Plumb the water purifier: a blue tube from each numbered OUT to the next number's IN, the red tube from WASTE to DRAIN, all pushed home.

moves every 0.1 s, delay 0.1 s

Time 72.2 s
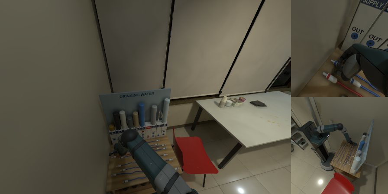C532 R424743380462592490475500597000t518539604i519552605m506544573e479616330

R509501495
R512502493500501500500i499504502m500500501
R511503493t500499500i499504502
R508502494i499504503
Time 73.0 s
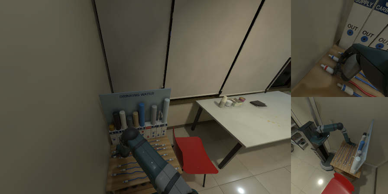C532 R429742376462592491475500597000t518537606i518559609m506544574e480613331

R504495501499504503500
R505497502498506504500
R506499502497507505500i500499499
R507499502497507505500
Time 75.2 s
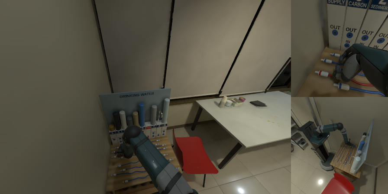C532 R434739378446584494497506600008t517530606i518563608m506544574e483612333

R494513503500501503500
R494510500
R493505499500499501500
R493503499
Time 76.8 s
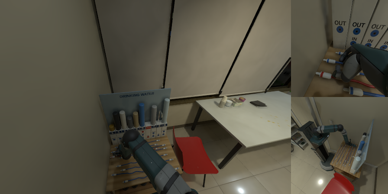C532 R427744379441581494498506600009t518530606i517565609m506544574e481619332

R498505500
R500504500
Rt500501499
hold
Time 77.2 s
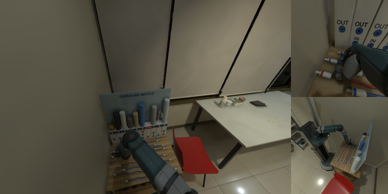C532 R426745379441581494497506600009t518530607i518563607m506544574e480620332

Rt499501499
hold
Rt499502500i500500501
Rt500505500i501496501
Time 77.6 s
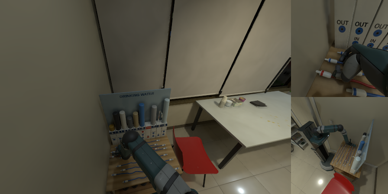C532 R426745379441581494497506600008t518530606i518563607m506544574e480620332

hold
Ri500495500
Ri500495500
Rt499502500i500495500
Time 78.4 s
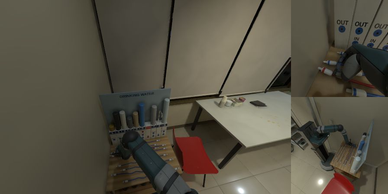C532 R426745379441581494497506600001t518533606i519555608m506543574e480620331

Ri500495499
Ri500495499
Rt500503499i500498499
R500499500t500506498i501496497m500500498
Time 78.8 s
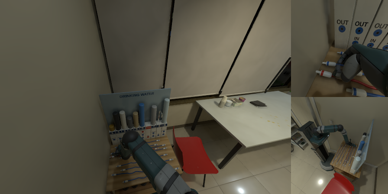C532 R426745379441581494497506600000t518531607i519551608m506543574e480620331

R500495500t500507498i501496497m500500497
R503487500499502501500t500506497i501495496m500500497
R506480501497505503500t500507497i501494496m500500497
R513478502493511506500i501493496m500500497
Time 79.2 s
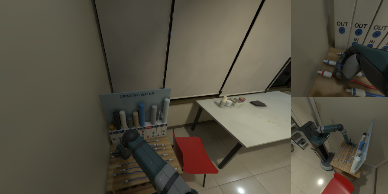C532 R427743379441580494498507600000t518534607i519551608m506543571e481617331

R520479504488518510500t500508496i502492495
R527481506484525513500m500500498
R532481506481529516500t500509495i502491494m500500498
R535483507480532517500t500510495
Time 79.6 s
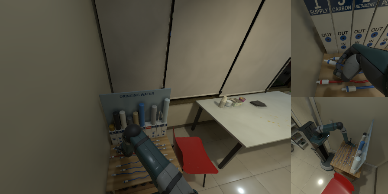C532 R432734380431573496517520597000t518534607i519551608m507544569e484607333

R536488507480534517500i502490494m500501498
R537492508481534517500t500511494i502490493
R537493508482534517500i502489493
R535494507484532515500t500512494i502489492m500500499
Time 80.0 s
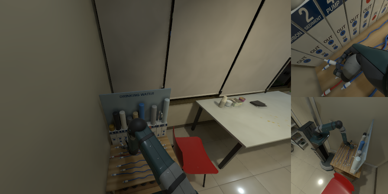C532 R449727384417552518551558564000t518534607i520550608m507544566e491599335

R531494506486529513500t501513493i502488491
R525495507489524511500m500500498
R519496509491520509500t501514493i503487491
R513498510494514506500t501514492i503487490
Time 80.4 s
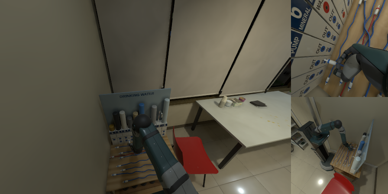C532 R462724388421542544556578526000t518535607i520550608m507544565e496595337

R506499511497507503500t501515492i503486490m500500499
R502499508499503501500t501515491
hold
Rm500500499
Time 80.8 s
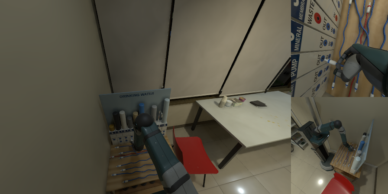C532 R465723392425540552554583514000t518535607i519550608m507545564e498594338

hold
hold
hold
R500501501499499499500
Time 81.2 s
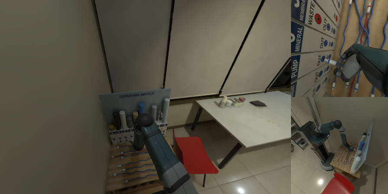C532 R465723392425540553554583514000t518535607i519550608m507545563e498594338

R500501502499498498500
R501501503499497497500
R501501503498497496500
R501501502498497496500
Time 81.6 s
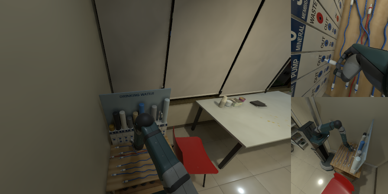C532 R465723393425543550556582514000t518535607i519550608m507545563e499594338

R500501502498498497500
R500501502499498498500
R501500502499498498500
R501500501
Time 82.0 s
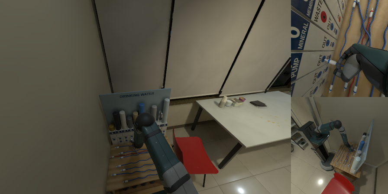C532 R465724394425548546559579514000t518535607i519550608m507545563e499594338

hold
hold
hold
R500500501
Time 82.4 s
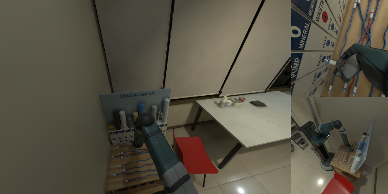C532 R465724394425549545560579514000t518535607i519550608m507545563e499594338

hold
R500500502
R500499503
R500499504
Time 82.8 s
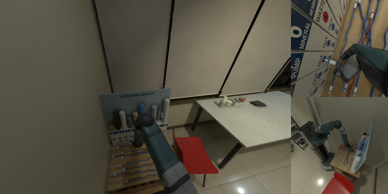C532 R465724395425549545560579514000t518535607i519550608m507545563e499594338

R499500505
R499500505
R499499505
R498499506501500500500
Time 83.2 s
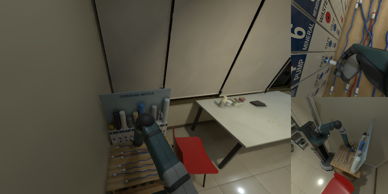C532 R465724396426549545560579514000t518535607i519550608m507545563e499594339

R498499507
R498500505500500500500
hold
hold
hold
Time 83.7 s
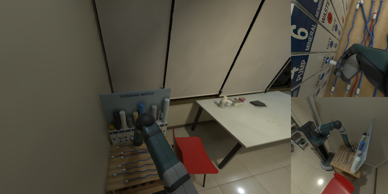C532 R465724398425549546560578515000t518535606i519550608m507545563e499595339

R497499506500501501500
R497499509
R496498511501501501500
R495498514
R494498515
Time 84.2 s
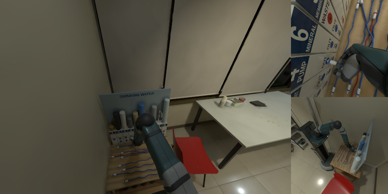C532 R465724399426548547560579514000t518535606i519550608m507545563e500595340

R493496515
hold
R494496514
R497498507t501515492
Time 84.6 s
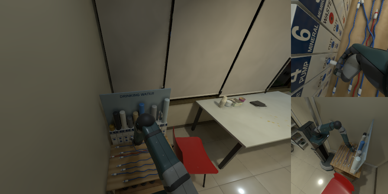C532 R465724400426548547560579514000t518535606i519550607m507545563e500596341

R499500501
R499501500
hold
hold
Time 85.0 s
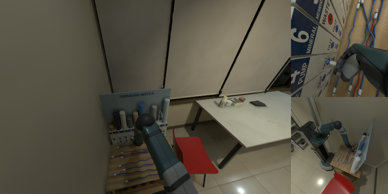C532 R465724399426547547559579515000t518535607i519550608m507545563e500595339

hold
R500500501
hold
hold
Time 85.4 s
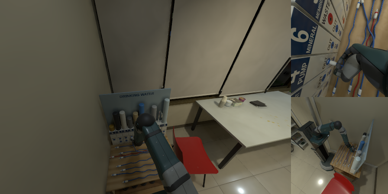C532 R465724399426547547560579515000t518535607i519550608m507545563e500595339

hold
hold
Rt501512493i502491492m500500502
R498499500t500503497i500503497m500499505
Rt499495501i498513500m500499509
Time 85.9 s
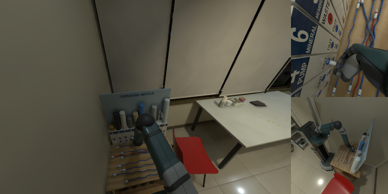C532 R465724399426548547560579514000t518535607i519550608m507545563e500595339

Rt499492502i498515500m499501507
Rt499491503i498514501m500500502
Rt500496500i499506501m500500502
Ri500501500m500500502
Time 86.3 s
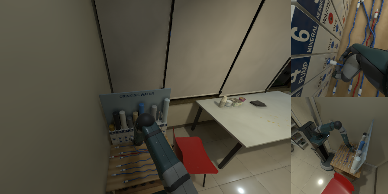C532 R464724399425547547559579514012t517528608i517566607m506544571e500595339

Rm500500504
Rt500501499
hold
R501497499
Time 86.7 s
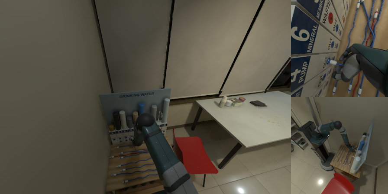C532 R464724399425547547559579514012t517528607i518566608m506544574e499595339

R503493497
R507487493501499499500
R511481491502497498500
R517485495505490493500
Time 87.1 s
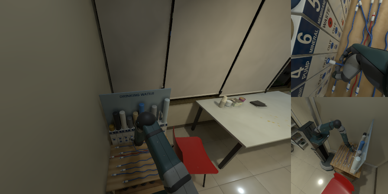C532 R467720396425548546560578516012t517528606i518566608m506544574e501592338

R523493500508481487500
R530501504512475482500
R535506505514471479500
R538509506514469476500
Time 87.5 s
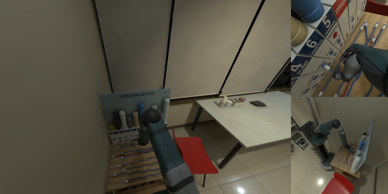C532 R477718396425558531566561545012t517528606i518566608m506544574e507587339

R539509506513469474500
R539508504512470474500
R539508502512470473500
R539508501512470472500
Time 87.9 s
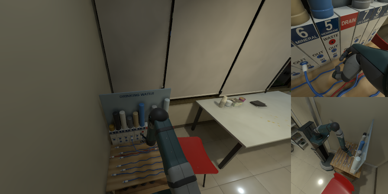C532 R494723397442580513553525581012t517528606i518566608m506544574e516590343

R538508501511471471500
R537507502510472471500
R536507503509472470500
R536508504508472469500
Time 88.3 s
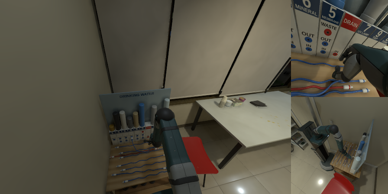C532 R512726398475597509517495598012t517528606i518566608m506544574e525592346

R535508505507473469500
R534508507507473468500
R533508508506473468500
R532507508505475469500
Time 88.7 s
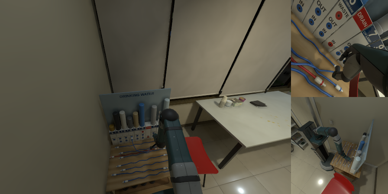C532 R528730401516597518472487595012t517528606i518566608m506544574e531595348

R529506508505478472500
R524506506504482477500
R520505504503486480500
R515503503501489485500
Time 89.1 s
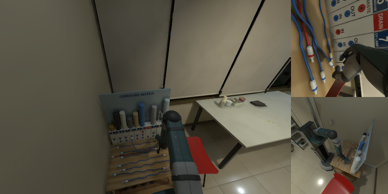C532 R540732404544583533442498581012t517528606i518566608m506544574e536599349

R510502502501492489500
R506501501501496494500
hold
hold
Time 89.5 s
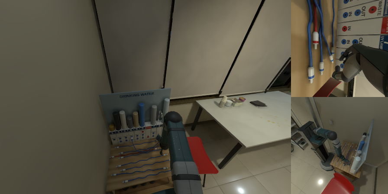C532 R544733405551576539434506575012t517528606i518566608m506544574e538602350

hold
R500506505500501502500t500501500i500499500
R500513510501502503500t501506498i501494498m500500498
R499517513501503504500t500503499i500497499m500500499
R499517514501503504500t501508497i501493497m500500497
